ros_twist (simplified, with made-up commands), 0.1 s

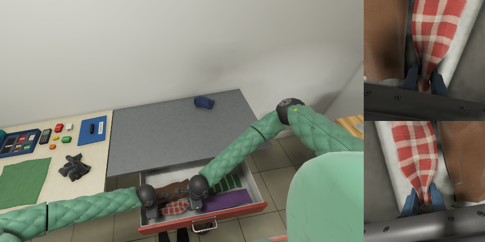R 435 95 648, -4 24 -97, 99 -10 -7, 24. L 456 266 649, -7 -4 -100, -99 13 7, 24. Base. Camera 145 148 1645, 64 -13 -75, -28 -96 -7

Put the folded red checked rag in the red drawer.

right_twist: {linear: {x: 0.000, y: 0.000, z: 0.000}, angular: {x: 0.00, y: 0.00, z: 0.00}}
right_gripper: {position: 0.029}
left_twist: {linear: {x: 0.000, y: 0.000, z: 0.000}, angular: {x: 0.00, y: 0.00, z: 0.00}}
left_gripper: {position: 0.028}
cmd_vel: {linear: {x: 0.000, y: 0.000}, angular: {z: 0.00}}
